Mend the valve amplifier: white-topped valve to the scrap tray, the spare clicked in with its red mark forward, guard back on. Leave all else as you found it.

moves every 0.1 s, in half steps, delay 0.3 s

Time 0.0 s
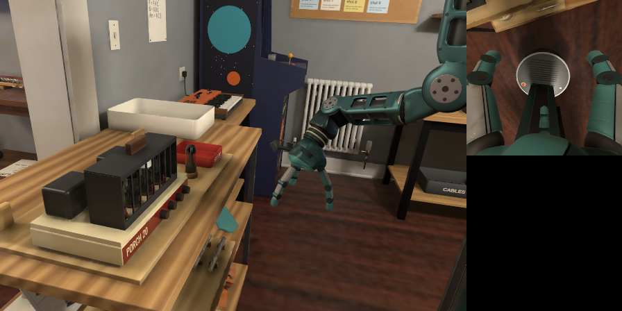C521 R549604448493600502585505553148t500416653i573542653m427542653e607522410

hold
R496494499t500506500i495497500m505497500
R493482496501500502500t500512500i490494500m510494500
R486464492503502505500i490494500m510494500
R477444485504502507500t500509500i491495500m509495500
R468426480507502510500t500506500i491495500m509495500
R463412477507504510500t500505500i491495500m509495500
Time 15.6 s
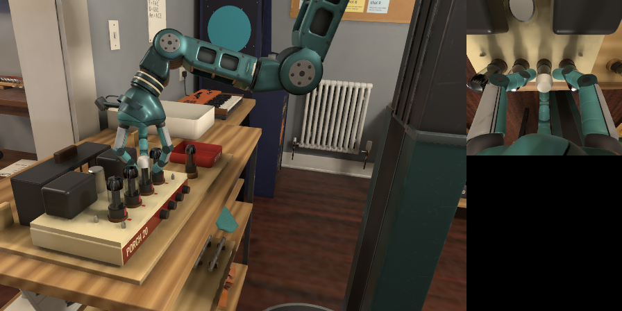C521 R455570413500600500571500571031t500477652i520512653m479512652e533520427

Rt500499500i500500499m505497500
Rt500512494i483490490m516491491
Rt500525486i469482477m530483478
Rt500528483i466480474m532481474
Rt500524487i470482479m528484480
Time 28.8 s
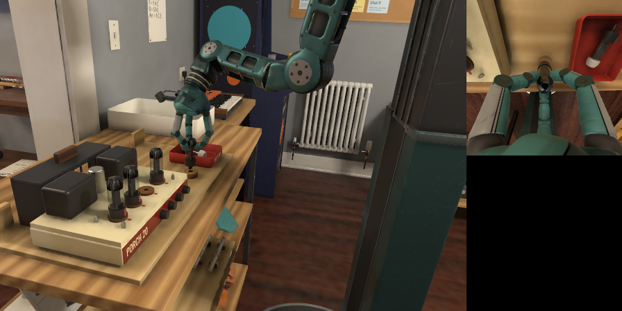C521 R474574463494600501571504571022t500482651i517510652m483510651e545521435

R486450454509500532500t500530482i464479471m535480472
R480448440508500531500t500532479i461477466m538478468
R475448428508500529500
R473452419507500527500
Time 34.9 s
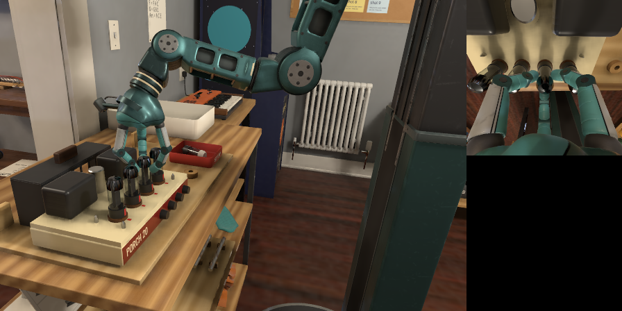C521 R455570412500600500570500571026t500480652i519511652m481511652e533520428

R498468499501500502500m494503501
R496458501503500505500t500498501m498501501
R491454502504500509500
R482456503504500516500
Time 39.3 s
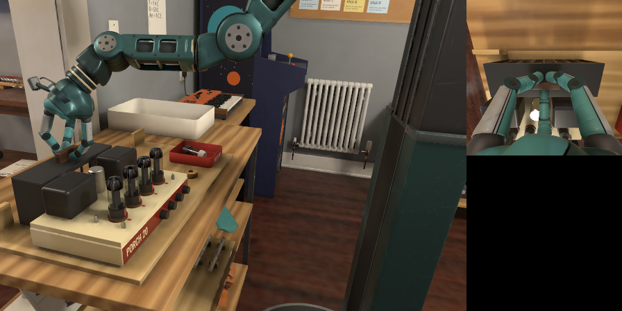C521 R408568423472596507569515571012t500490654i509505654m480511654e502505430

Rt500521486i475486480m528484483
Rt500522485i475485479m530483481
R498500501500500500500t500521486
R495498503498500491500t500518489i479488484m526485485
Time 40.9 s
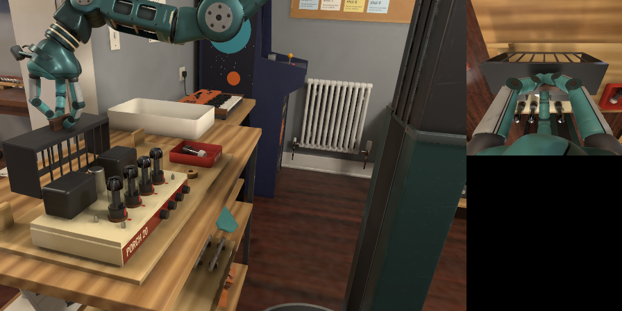C521 R408545423488599503570507571006t500494652i506503651m481511653e493496431

R582454468503500511500
R597468461504500514500
R601474461504500514500
R605480460503500511500
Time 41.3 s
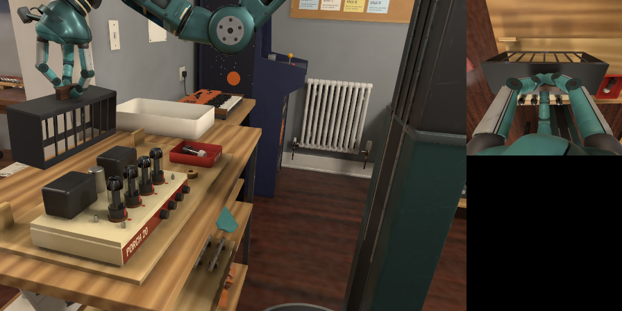C521 R419531419481598505570510571006t500494652i506503651m481511653e502505428

R605486462503500511500
R600496464504500509500
R591506468
R567526476499500498500
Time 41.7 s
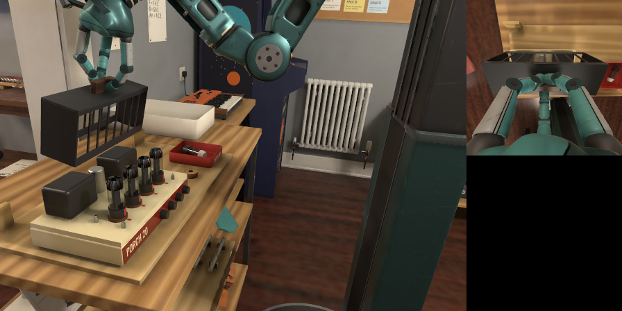C521 R441526411471596508569515571006t500494652i506503651m481511653e521515425

R540546484498500491500
R506562495496500484500
R485570502493500479500
R475564507493500479500
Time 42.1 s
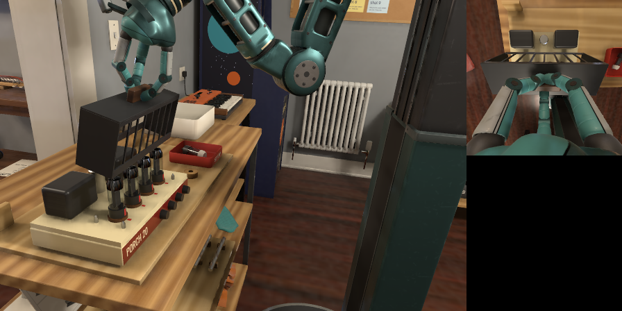C521 R456531406472596508569515571006t500494652i506503651m481511653e535520424

R477550508495500482500
R484532504496500486500
R493518502
R498506501
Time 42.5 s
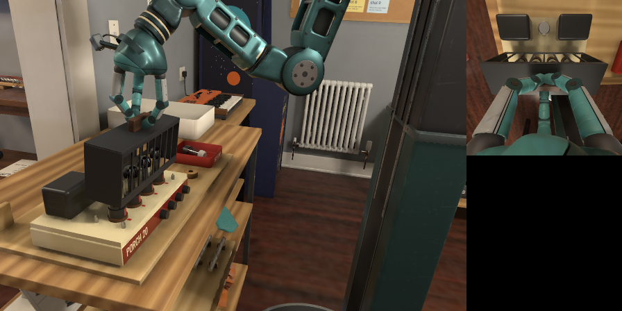C521 R452545406486599504571507570006t500494652i506503651m481511653e531519425

R500500500500500500500
hold
R500498500
hold
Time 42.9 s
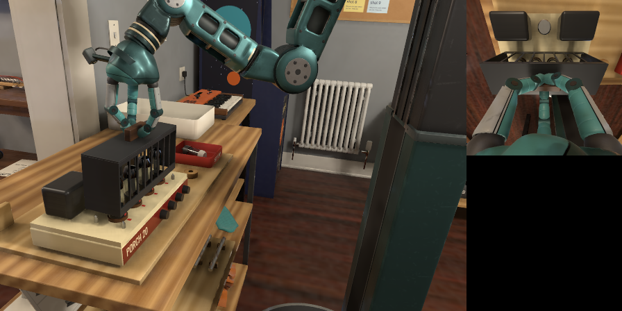C521 R451548407489599503571506570006t500494652i506503651m481511653e530519425

R499502502495498494500
R498504501492498491500
R498506501495498494500
R500508500
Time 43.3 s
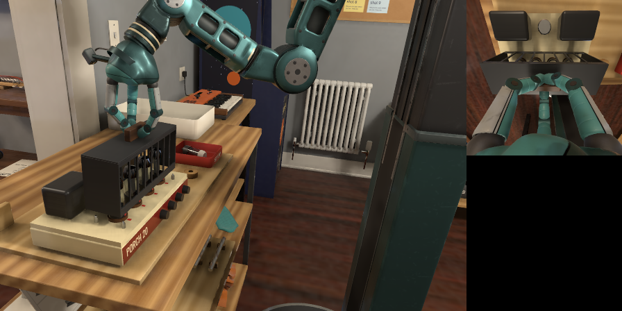C521 R451548407491600502570505571006t500494652i506503651m481511653e529518425

R502510501
R502510501
R500510500
R500510500
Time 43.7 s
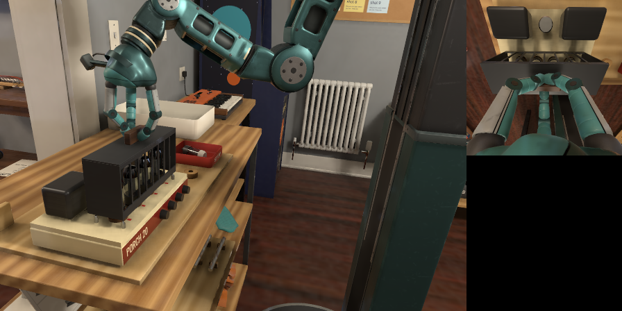C521 R451550407493600500570505571006t500494652i506503651m481511653e528518426

R500510500
R500508500
R500508500
R502508501
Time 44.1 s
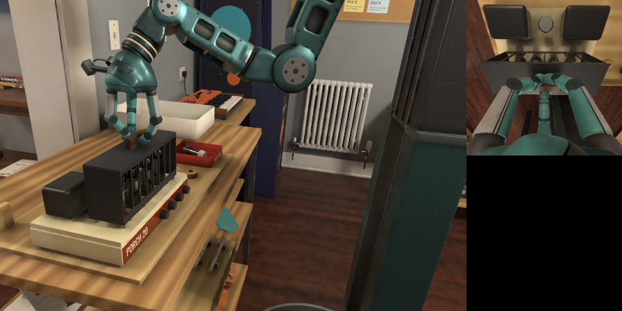C521 R451553407493600500570505571006t500494652i506503651m481511653e529518426

R502506501
R500502500
hold
hold
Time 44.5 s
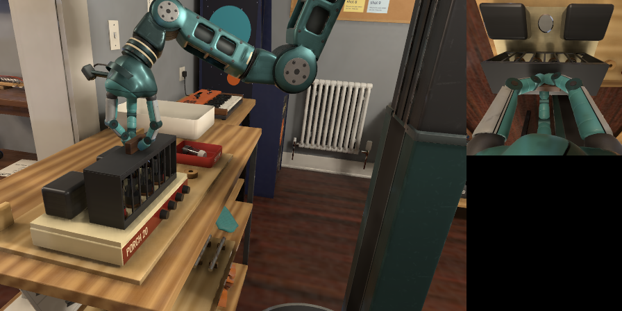C521 R451555407493600500570505571006t500494652i506503651m481511653e530519426

Ri477487481
Rt500512491i484491487m523487486
Rt500495498i501501497m509495495
R500496500t500494501i505503501m508495499
R502490501t500487502i511507502m502499499
R504482501t500481502i517510502m498501499
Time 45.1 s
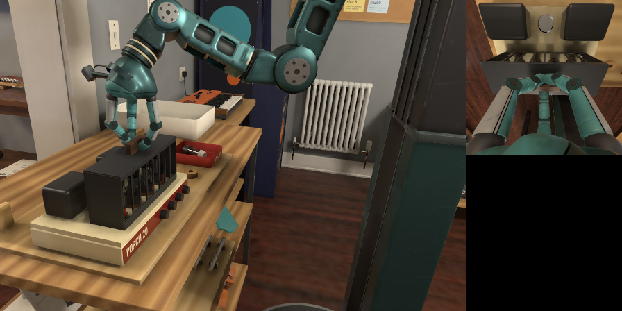C521 R451555407493600500570505571007t500493651i506503650m481511653e530519426

R512472503501500502500t500477500i521512501m493504498
R519466507502500509500t500496500i505503501m500500499
R529466515506500516500t500501500i501501501m498501500
R539466522508502523500t500499500i501501500m496502500
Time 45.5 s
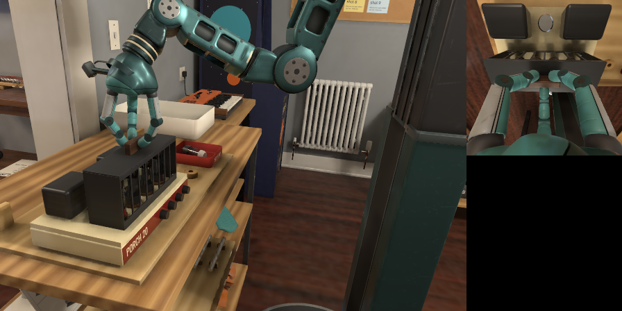C521 R452551407492600500570506571033t500473653i522512652m480512653e530519426

R549470527510502530500t500490500i508504499m490506500
R551474532511500534500t500485500i513507499m486508500
R553476534510500536500t500483500i515509500m484509500
R551478533511502534500t500482500i516509500m483510500
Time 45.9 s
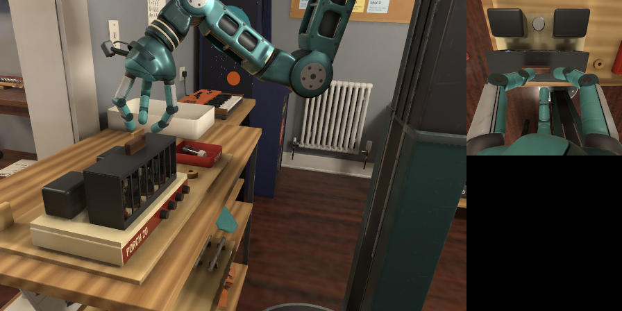C521 R459544411476597505569514571043t500469653i526515653m475514652e544521427

R545480530511502532500t500482500i516509500m483510500
R539482524509500528500t500488500i512507500m488507500
R526488518505500518500i507504500
R514494510504500509500
